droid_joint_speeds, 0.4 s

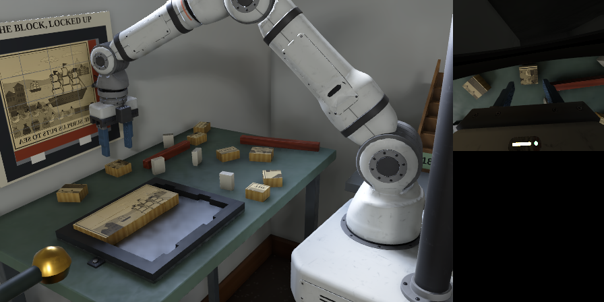R joints -17 37 79 -1 59 16, 673 181 72, 8 1 -100, 2 -100 0, 60. Torso joints 359. Base. Camera -201 803 461, 60 -71 -37, -78 -63 -4

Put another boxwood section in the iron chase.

[0.01, 0.03, -0.03, 0.00, 0.00, -0.01, 0.46, 0.000, 0.000, 0.000, 0.000]
